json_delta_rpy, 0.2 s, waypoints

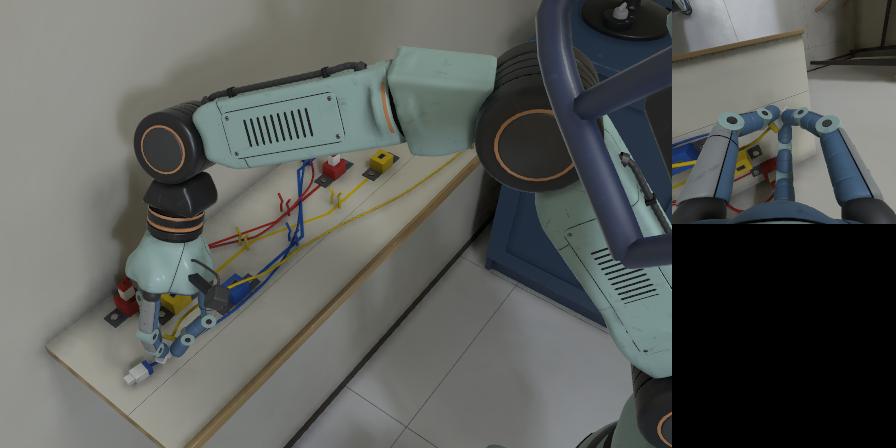R 491 268 60, -4 38 -92, 73 65 23, 8, tips 0 -14 146, 5 3 144, -13 9 146. Base. Camera 65 558 728, 39 -60 -70, -84 -55 0

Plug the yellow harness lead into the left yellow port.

{"arm": {"position": {"x": -33.3, "y": -8.6, "z": -40.1}, "rotation": {"roll": 6.8, "pitch": 4.1, "yaw": 0.5}, "grip": 0.00, "thumb": {"thumb_x": 0.0, "thumb_y": 12.1, "thumb_z": -6.1}, "index": {"index_x": -1.9, "index_y": -1.0, "index_z": -1.0}, "middle": {"middle_x": 11.3, "middle_y": -13.6, "middle_z": -8.1}}, "base": {"forward": -0.2, "left": 0.3, "turn_left": 0.0}}
